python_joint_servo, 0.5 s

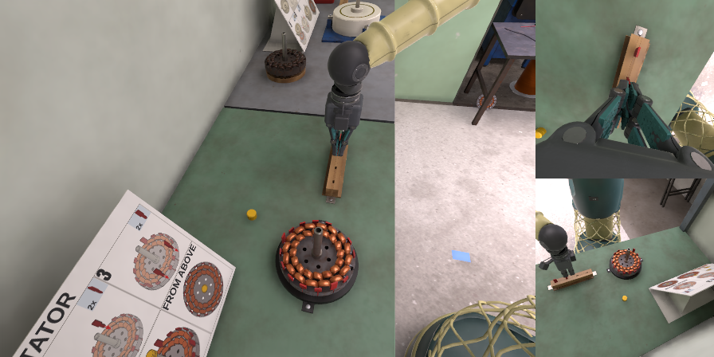R joints 124 30 56 102 -64 -70 -53, 731 -77 88, 0 0 -100, -93 -38 0, 2. Torso joints 498. Camera 499 455 640, 45 -47 -76, -79 -61 -9
arm.servo_j([2.156, 0.517, 0.975, 1.788, -1.112, -1.230, -0.921])
arm.gripper.move(0.002)
torso.move(0.498)

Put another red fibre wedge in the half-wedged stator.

arm.servo_j([2.211, 0.488, 1.007, 1.792, -1.046, -1.268, -0.870])
arm.gripper.move(0.000)
